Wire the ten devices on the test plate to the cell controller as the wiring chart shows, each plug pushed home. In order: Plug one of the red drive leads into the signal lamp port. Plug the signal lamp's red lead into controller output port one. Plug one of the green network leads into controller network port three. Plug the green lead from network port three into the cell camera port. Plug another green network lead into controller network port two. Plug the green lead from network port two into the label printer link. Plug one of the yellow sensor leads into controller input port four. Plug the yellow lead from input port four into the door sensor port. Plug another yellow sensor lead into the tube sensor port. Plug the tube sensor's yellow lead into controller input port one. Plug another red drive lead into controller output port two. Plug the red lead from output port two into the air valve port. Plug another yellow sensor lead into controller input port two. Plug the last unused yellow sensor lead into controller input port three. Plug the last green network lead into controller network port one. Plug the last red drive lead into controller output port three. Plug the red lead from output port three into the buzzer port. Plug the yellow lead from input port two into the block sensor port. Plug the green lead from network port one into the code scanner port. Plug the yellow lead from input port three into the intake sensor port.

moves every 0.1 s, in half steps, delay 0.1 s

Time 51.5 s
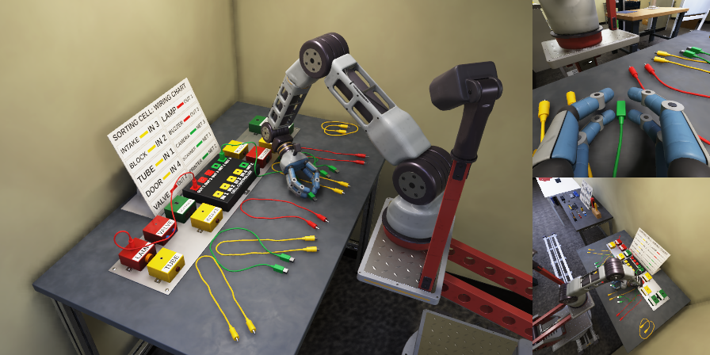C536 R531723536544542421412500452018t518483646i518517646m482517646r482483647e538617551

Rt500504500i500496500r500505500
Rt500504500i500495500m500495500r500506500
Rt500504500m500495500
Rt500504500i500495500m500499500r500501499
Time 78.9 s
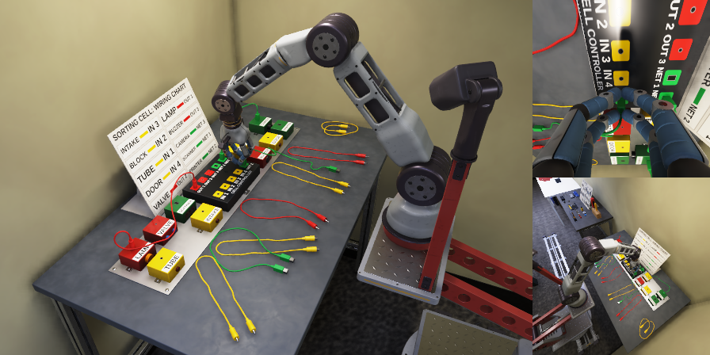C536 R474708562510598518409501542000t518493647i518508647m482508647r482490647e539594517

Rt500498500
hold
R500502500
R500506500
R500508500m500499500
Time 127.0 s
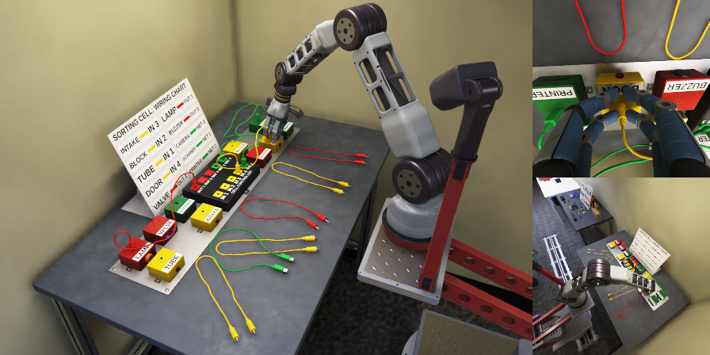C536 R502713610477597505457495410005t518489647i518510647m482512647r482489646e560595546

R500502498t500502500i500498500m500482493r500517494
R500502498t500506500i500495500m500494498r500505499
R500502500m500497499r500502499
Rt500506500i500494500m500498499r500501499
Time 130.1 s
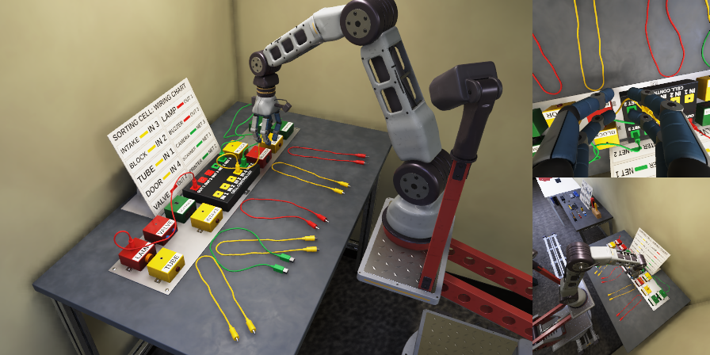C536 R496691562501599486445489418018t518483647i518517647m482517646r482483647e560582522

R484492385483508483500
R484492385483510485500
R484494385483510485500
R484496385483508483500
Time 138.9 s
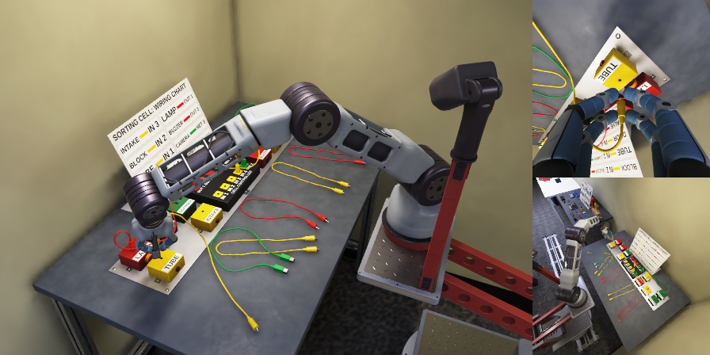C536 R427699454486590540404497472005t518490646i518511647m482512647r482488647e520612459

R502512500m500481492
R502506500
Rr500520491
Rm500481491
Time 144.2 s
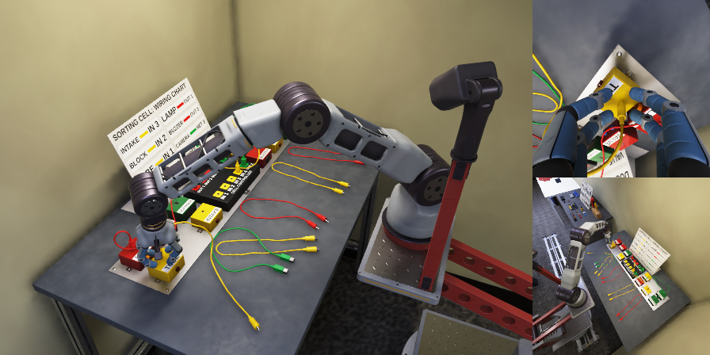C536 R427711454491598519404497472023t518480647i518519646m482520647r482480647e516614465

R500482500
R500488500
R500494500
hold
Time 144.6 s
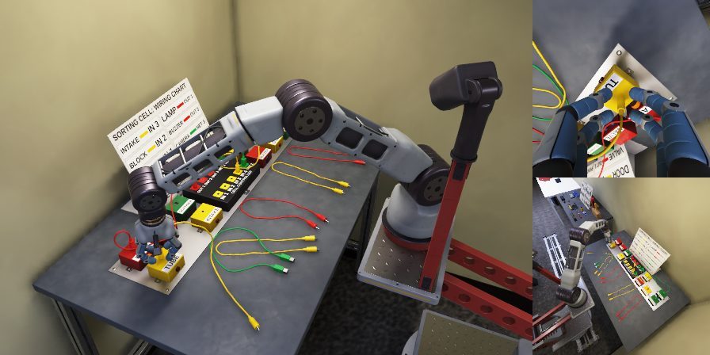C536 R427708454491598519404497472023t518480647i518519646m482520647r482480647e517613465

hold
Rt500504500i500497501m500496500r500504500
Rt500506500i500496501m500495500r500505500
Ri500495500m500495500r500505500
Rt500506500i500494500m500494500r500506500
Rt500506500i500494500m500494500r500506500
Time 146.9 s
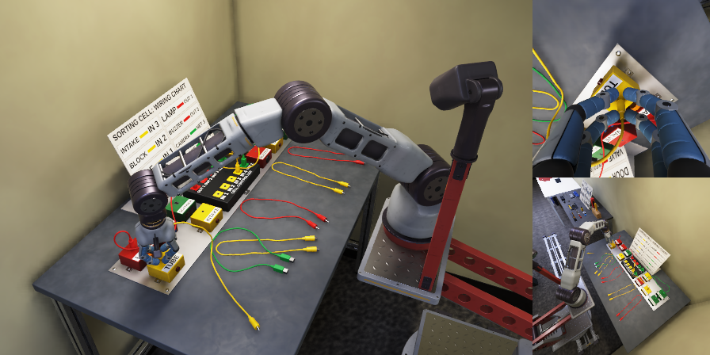C536 R427710454491598520404497472004t518490647i518510646m482512647r482490646e517614465

R502526500
R502520500m500497500
R502518500r500503500
Rm500495498r500504499
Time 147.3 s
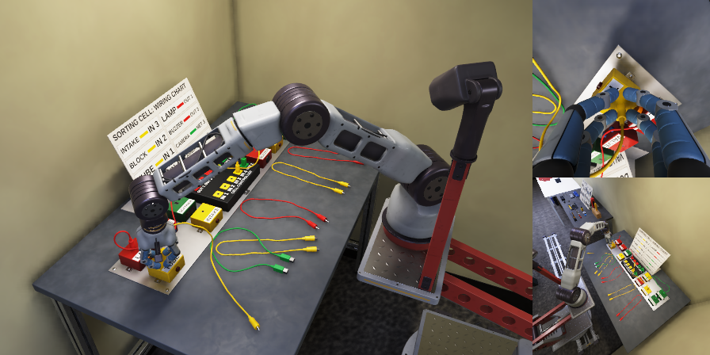C536 R427713454491598520404497472004t518490647i518510646m482514648r482487648e516615464

Rm500494498r500505499
Rm500494498
Rm500493498r500506498
hold
R500500500m500492497r500507497
R500498502t500504500i500498501m500496499r500504499
Rt500506500i500496501m500497499r500503499
hold
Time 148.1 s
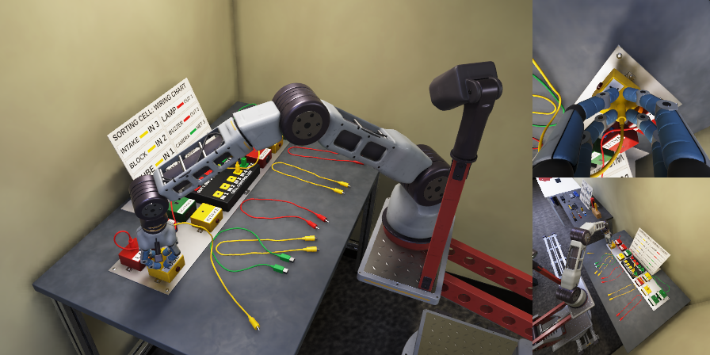C536 R427713454491598519404497472004t518490647i518510646m482513648r482487648e516615465

Rt500501500
Rt500499499i500499499
Rt500494499i500504499m500500499r500499499
Rt500489500i500510500m500504499r500495499
Rt500488500i500511500m500506499r500494499
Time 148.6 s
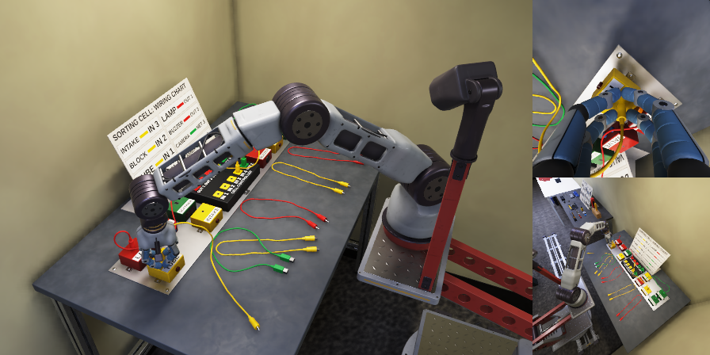C536 R427713454491598519404497472000t518492647i518508647m482514648r482487648e516615465

Rr500494499
Rr500497500
Ri500502500m500501500
hold
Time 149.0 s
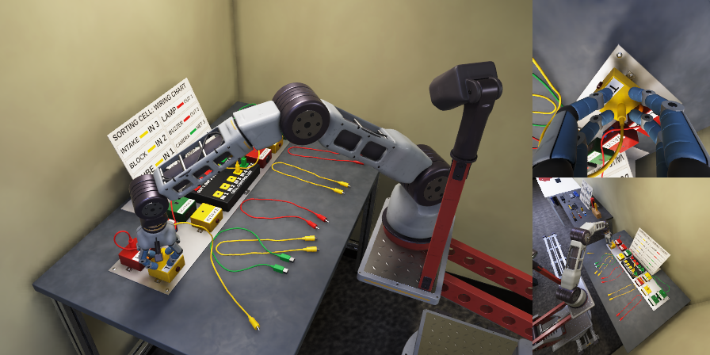C536 R427713454491598519404497472022t518480647i518519647m482520647r482480647e516615465

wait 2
R500492500
R500478500
R498458500
R500444498
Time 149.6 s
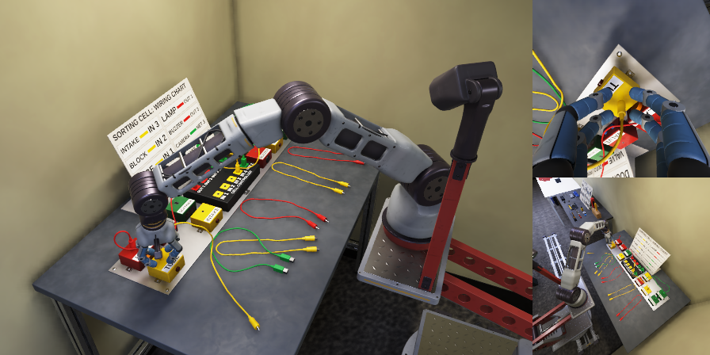C536 R427710454491598519404497472023t518480647i518519647m482520647r482480647e517614465

R511436493494498498500
R523434485488496493500
R542444477479496489500
R558460464467494484500t500502500i500498500m500498500r500502500
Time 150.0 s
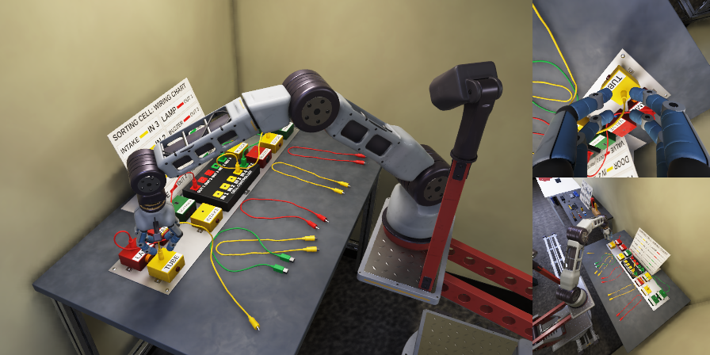C536 R431696451494599513405498470023t518480647i518519647m482520647r482480647e521608466

R571472457459492479500t500504499i500494498m500494498r500505498
R579480451455490477500t500501500i500498500m500498500r500502500
R583490449452490475500t500501500
R583502451452490475500
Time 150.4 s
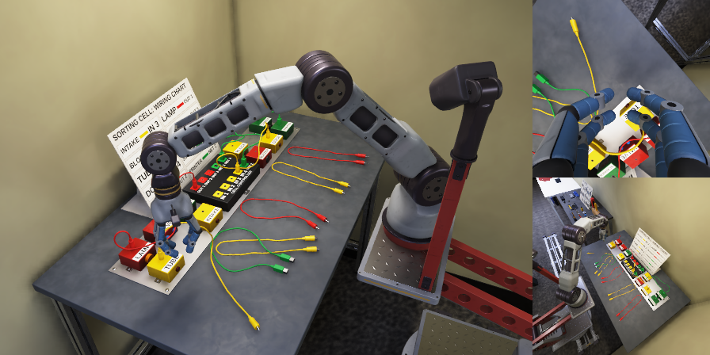C536 R447690441509598483407502464017t518483646i518516646m482516646r482483646e528599471

R581518453452490475500i500501500
R579528453452490475500
R575540455452490475500
R575546455451490477500
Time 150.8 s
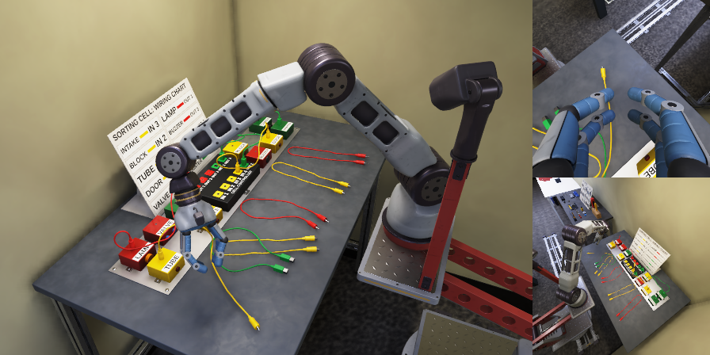C536 R465694429528583451410504456018t518483646i518517647m482517647r482483647e529597474

R575550457451490477500
R573550459453490477500t500499500
R562554464459490479500
R550556471467492482500
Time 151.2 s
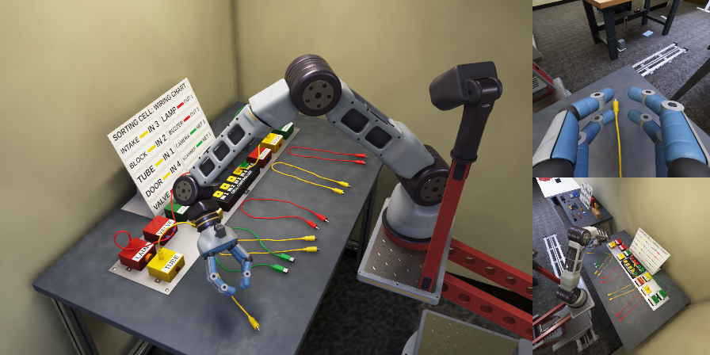C536 R481703419544556430415501448019t518483646i518517647m482517647r482483647e523603475

R533554482479496489500
R519548489488498493500
R508534495
R502522500
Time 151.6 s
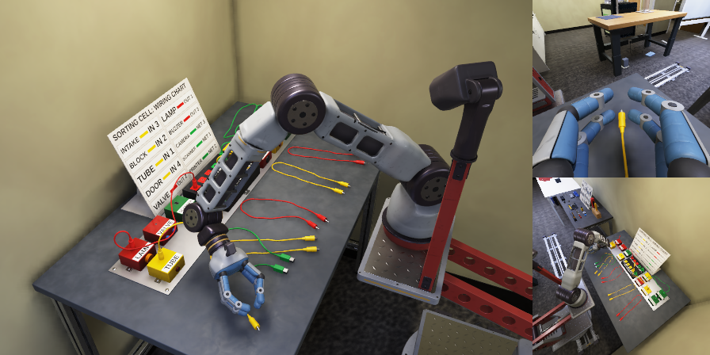C536 R487714415550542424416500445019t518482647i518517647m482517647r482483647e515613473

R500510502
hold
hold
R500506498
R500512498
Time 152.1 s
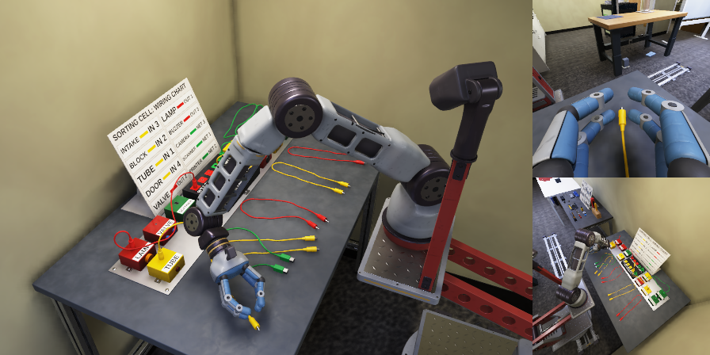C536 R487716415550542424416500445019t518482647i518517647m482517647r482483647e514615473

R498520498498500500500
R498522500
R500524500
R500520500
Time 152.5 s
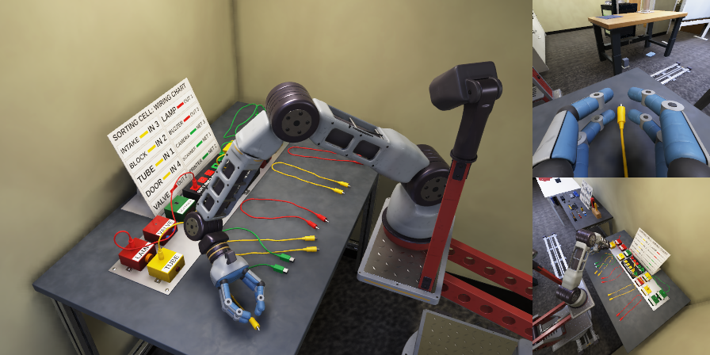C536 R487720415550542424417500445019t518482647i518517647m482517647r482483647e512618472

R500518500
R500510500
R500506500
hold
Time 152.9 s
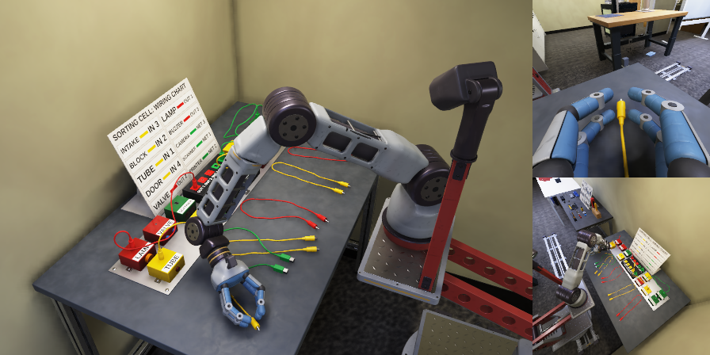C536 R487723415550542424416500445019t518482647i518517647m482517647r482483647e510621472

Rt500503500i500497500m500496500r500504500
Rt500505500i500495500m500495500r500505500
Rr500506500
Rt500505500i500495500m500494500r500506500
Rt500505500i500495500m500494499r500506499
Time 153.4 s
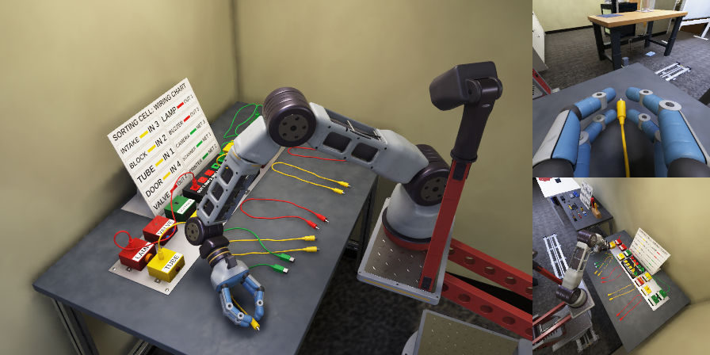C536 R487723415550542424416500445011t518486646i518514647m482515647r482486647e510621472

Rt500505500i500495500m500499499r500501499
Rt500505500i500495500m500499499
Rt500505500i500495500
Rt500502499i500496498m500494498r500506498
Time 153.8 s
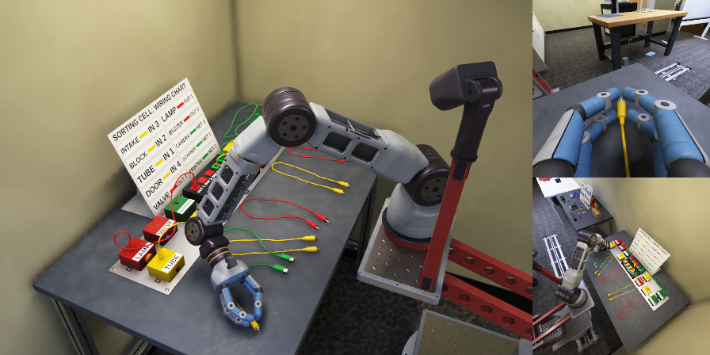C536 R487723415550542424416500445001t518492647i518508647m482514647r482487647e510621472

Rt500511493i500482490m500479490r500521490
Rt500510494i500484491m500480492r500520492
Rt500504498i500493497m500487496r500512496
R500498500t500497500i500502500m500494499r500504499
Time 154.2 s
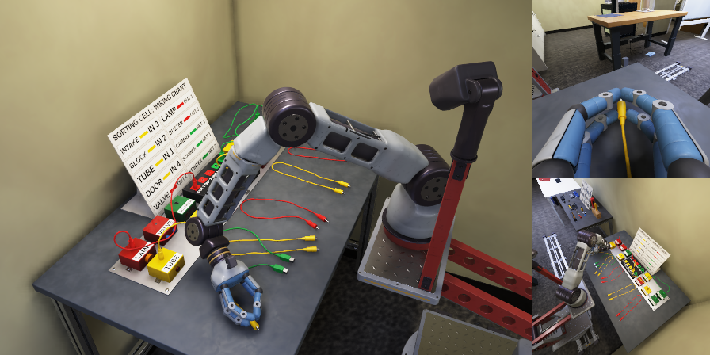C536 R487723415550542424416500445000t518494645i518505645m482513646r482489646e510621472

R500494500t500495501i500506501m500497500r500501500
R500482500r500502500
R500466500i500504501m500495499
R500458500r500504499
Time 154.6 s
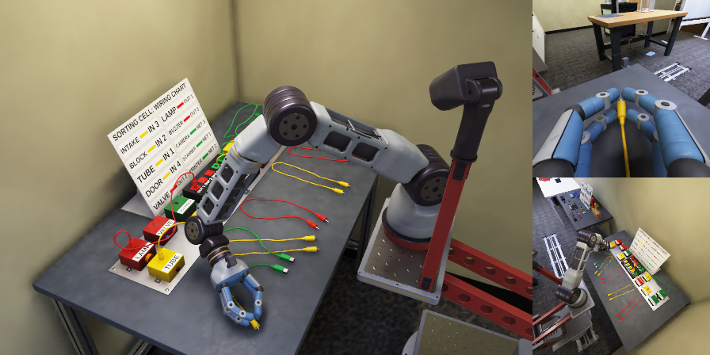C536 R487721415550542424416500445003t518490646i518509646m482514648r482487647e511620472

R500462500m500494498r500505498
R500472500i500499500m500494498r500506498
Rr500507498
Rm500493497
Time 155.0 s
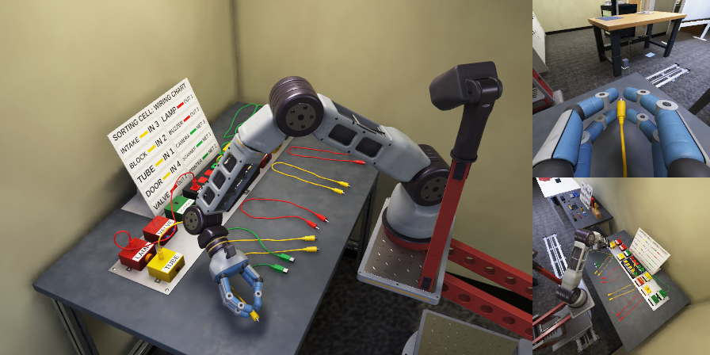C536 R487714415550542424416500445005t518489646i518511646m482513648r482487648e514614473

Rr500507497
Rm500492497r500508497
Rm500492497
R500496504502500502500m500491497r500509497
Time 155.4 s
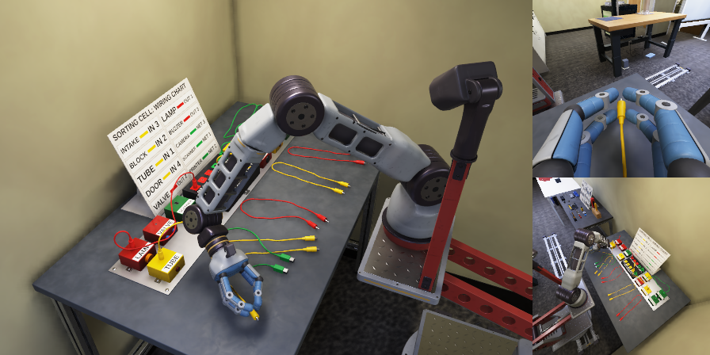C536 R487713415550542424416500445004t518489646i518510646m482513647r482487647e514614473

R497490514506498504500
R492476532513498509500r500510496
R487462551519498515500m500490496
R486450567527496522500r500511496
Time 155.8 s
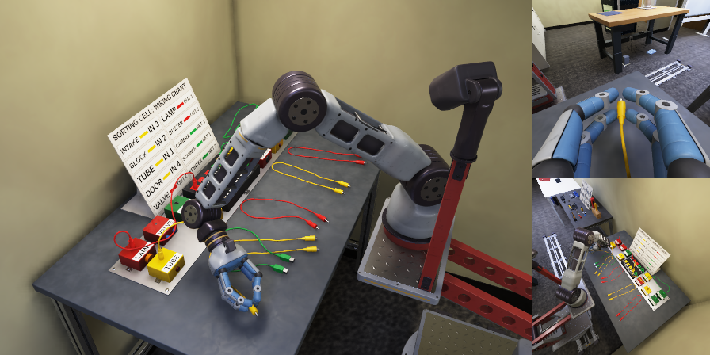C536 R486711419549547427417500444004t518489646i518510646m482513647r482487647e517611474

R483444581532494524500m500489496r500511496
R480436587534494526500r500512496
R478436589534496528500m500488495r500512495
R478440589534494528500
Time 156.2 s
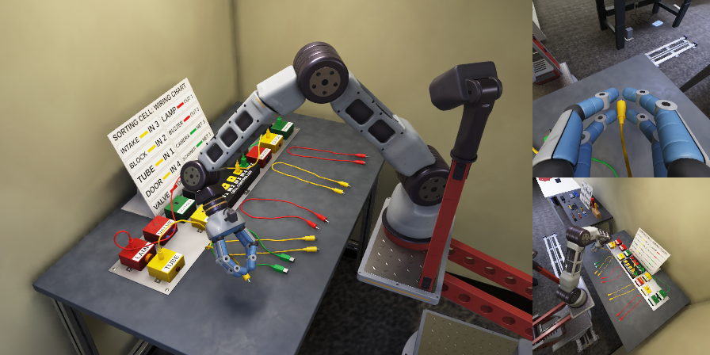C536 R482700436540570441419498441004t518489646i518510646m482513647r482487647e529596480

R480446591536494526500m500487495r500513495
R478456595536494526500
R478468597536494528500m500486495
R475486601536496528500r500514494
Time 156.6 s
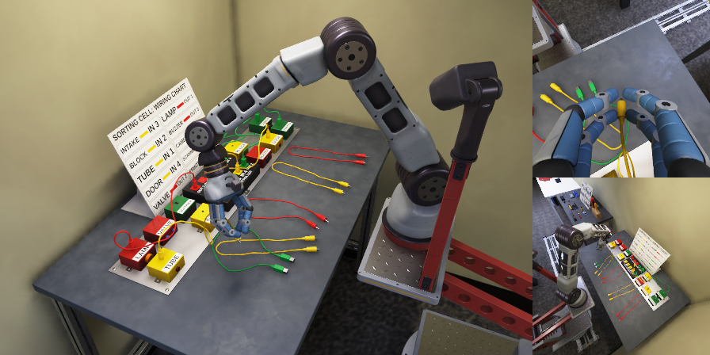C536 R478689457526589463422497438004t518489646i518510646m482513647r482487647e543585484

R475496607536496526500
R475504609536494526500m500485494r500515494
R475506609536494528500
R475506609536494528500
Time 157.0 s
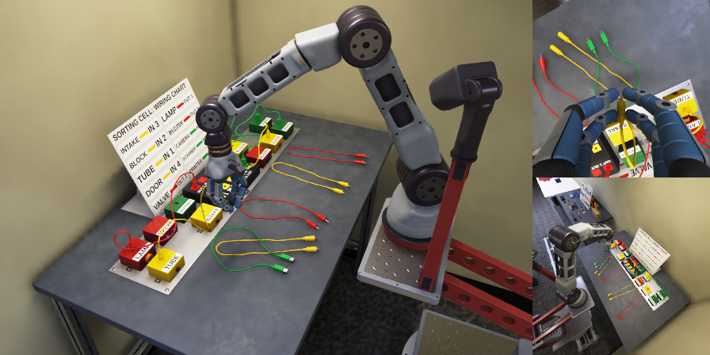C536 R472687480507599489424498435004t518489646i518510646m482513647r482488647e550581488

R475508609536494528500m500484493r500516493
R473508606536494528500
R473512606534496526500
R478520593530496524500m500483493r500517493
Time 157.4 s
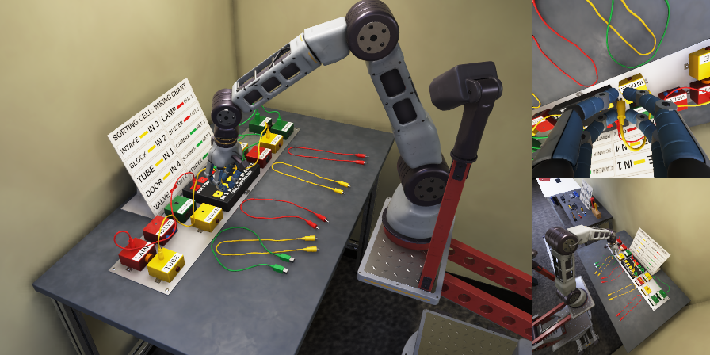C536 R466689505486598514427500431004t518489646i518510646m482512647r482488647e555579491

R483534573525496520500
R489544547517498513500m500483492r500518492
R494552526m500482492
R497546508504500502500
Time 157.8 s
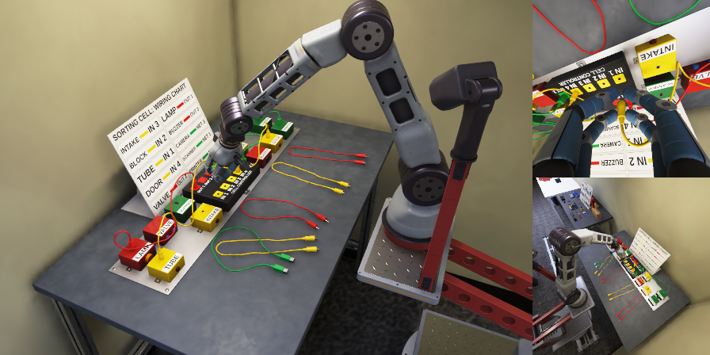C536 R461695522472591531429502430004t518489646i518510646m482512647r482488647e552580494

R498534502
R500518500m500481491r500519491
hold
Rr500520491
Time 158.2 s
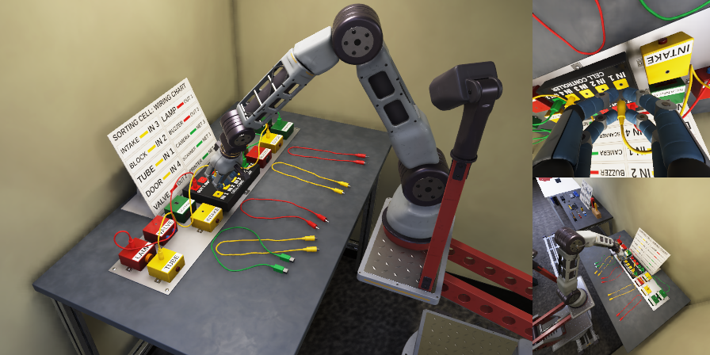C536 R461702523471590532429503430004t518489646i518510646m482512647r482488647e548582494

hold
Rm500480491
R500508500500500502500
R502520500498500502500m500480490r500521490
R502530502498500502500m500479490
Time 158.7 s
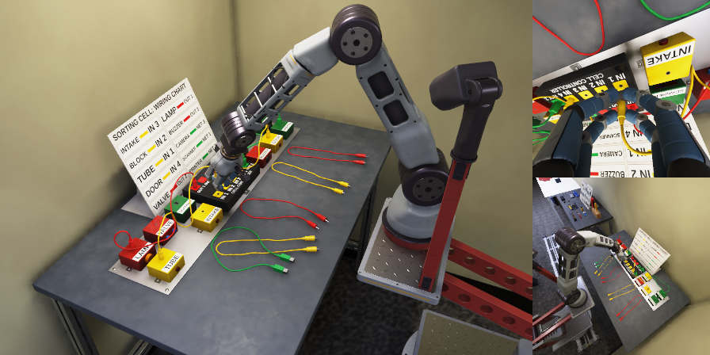C536 R461704523471590532429502430004t518489646i518510646m482512647r482488647e548583494

R500534502498500504500
R502534500r500522490
R502526500
R500516500m500478489
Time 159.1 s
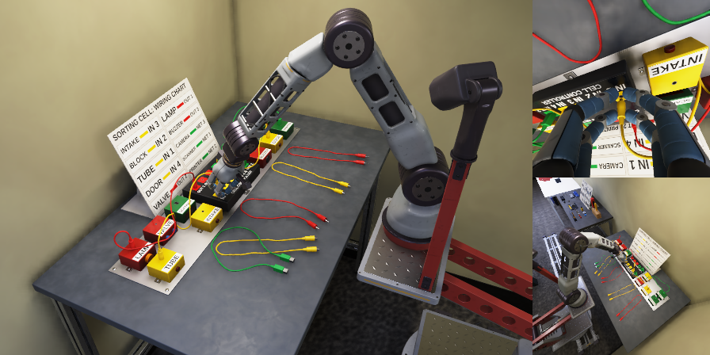C536 R461711523469590531429500430004t518489646i518510646m482512647r482488647e544585495

R500512500r500523489
R500508500
R500506500
Rm500478489r500524489
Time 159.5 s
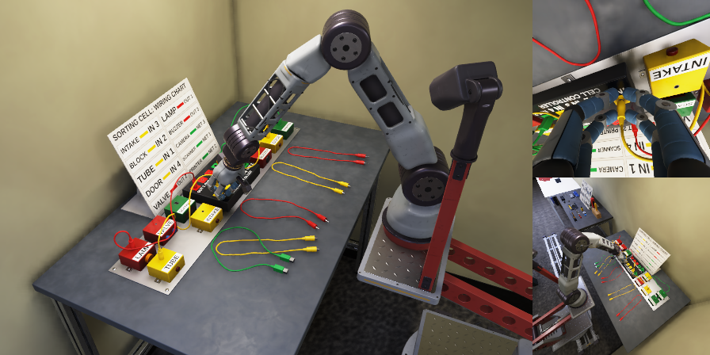C536 R461712523469590531429500430004t518489646i518510646m482512647r482488647e543586496

Rm500477489
hold
R500504502494500494500r500525488
R500502504487500485500
R500502504481500481500m500476489
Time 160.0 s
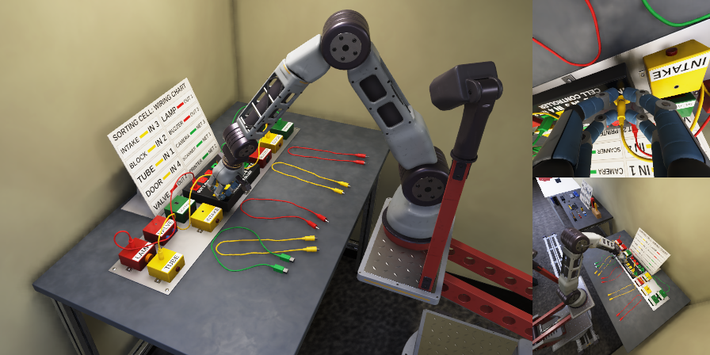C536 R461712524472591529429500430004t518489646i518510646m482512647r482488647e543586496

R500504502477500478500
R500508500479500481500
R500516498r500526487
R502520498
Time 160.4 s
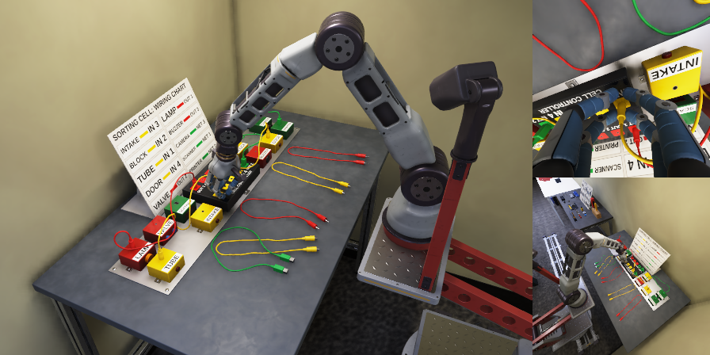C536 R461712524484597516429499430004t518489646i518510646m482512647r482488647e540588500

R504520498m500475488
R502522498
Rr500526487
R504516498496500496500
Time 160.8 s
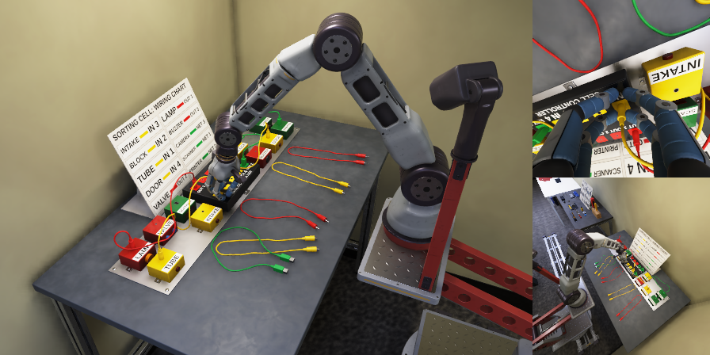C536 R461714523483597516429499430004t518489646i518510646m482512646r482488646e539589500

R504514498m500474488r500527487
hold
hold
R502506500r500528487
R502502500t500502500i500498500m500489496r500511496
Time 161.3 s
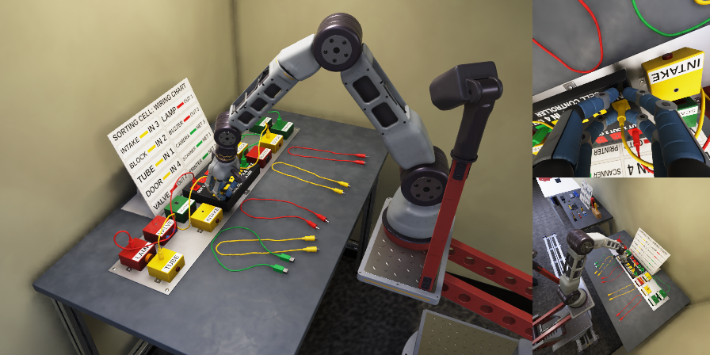C536 R461714523484597515429499430004t518489646i518510646m482512647r482488646e539589500

R502502500t500504500i500496500m500496499r500503499
Rt500504500i500496500m500498499r500501499
Rt500504500i500495500m500498499r500501499
Rt500495500i500505500m500498499
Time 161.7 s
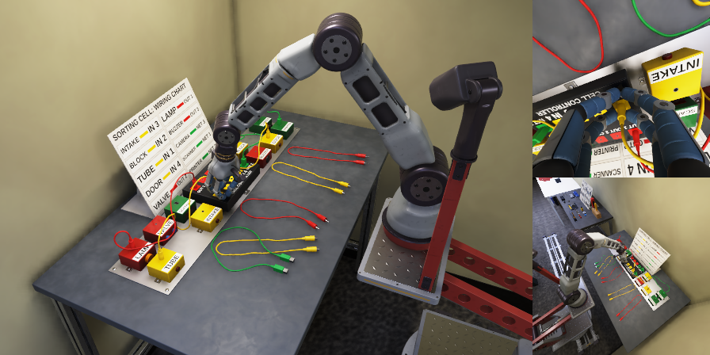C536 R461713523485598515429499430000t518492646i518507647m482513647r482487647e539589500

R500502500t500492500i500509500m500502499r500498500
Rt500489500i500512500m500506499r500494500
Rt500491500i500510500m500507499r500492500
Rt500495500r500494500
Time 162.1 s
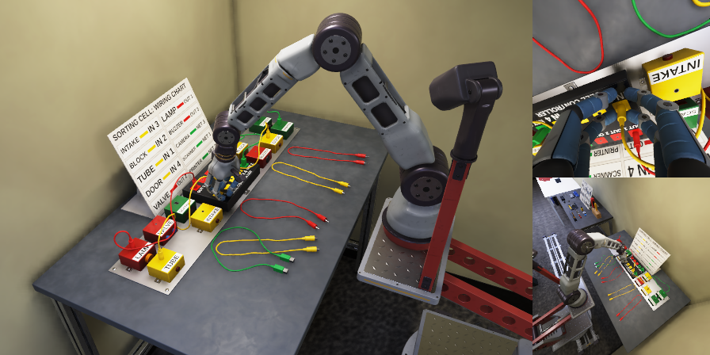C536 R461714523485598514429499430012t518486647i518514647m482515646r482485647e539589500

Rm500502500r500498500
Ri500501500
hold
hold
R500490500
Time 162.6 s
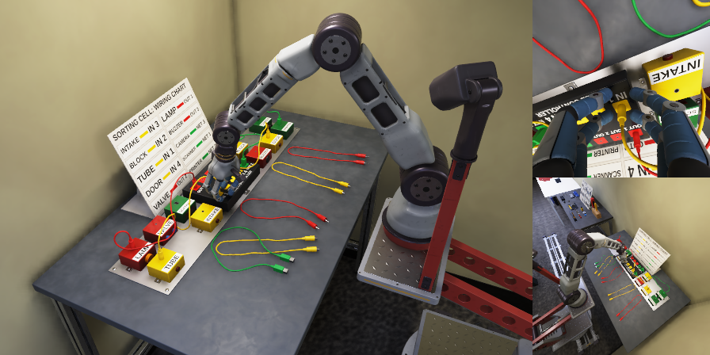C536 R461714524485598514429499430023t518481647i518520647m482520646r482480647e539589500

R500478500
R500458500
R502442500
R512434497496500496500
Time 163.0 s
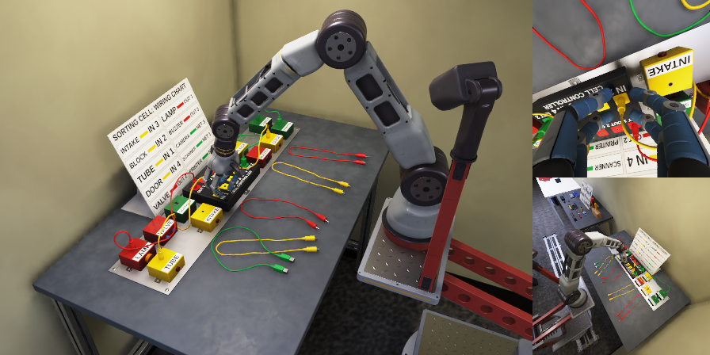C536 R461707523485598514429499430023t518481647i518520647m482520646r482480647e542587500

R526436496491500489500
R551444491483500481500
R573458487474500474500t500502500i500498500r500502500
R589472484468502468500m500499500
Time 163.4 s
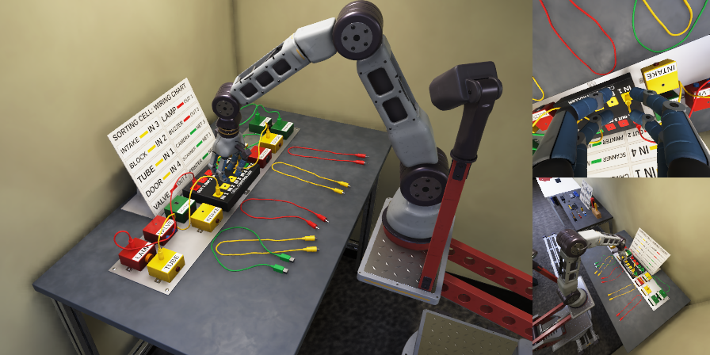C536 R470694522495600505429500430023t518481647i518520647m482520646r482480647e550582500

R599480484464502464500t500507498i500490497m500491498r500510497
R601490483462500463500t500501500i500499500m500498501r500501500
R601500483462500463500t500499500
R597516484462500461500t500497501
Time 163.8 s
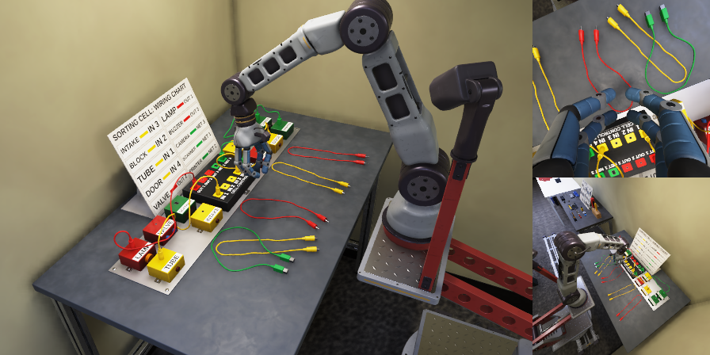C536 R492690517519596479428499430014t518485646i518514646m482516646r482485646e555580503

R595530486462500461500m500501500
R595542486460502461500
R595546486460502461500
R593550486462500461500
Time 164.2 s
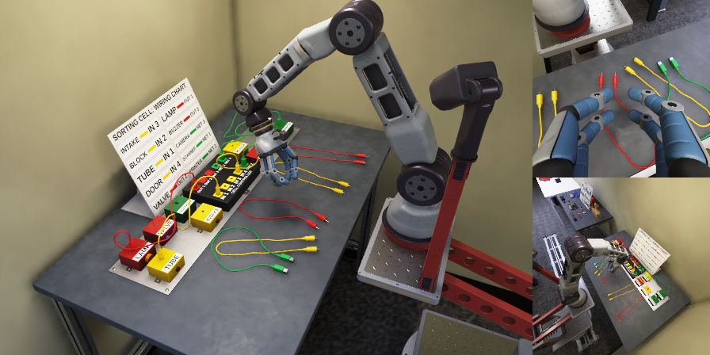C536 R513696513543577453427499431019t518482647i518517646m482517647r482483647e551584511

R591550486464500464500
R577552487468500468500
R561554490476500474500
R540554495485500483500
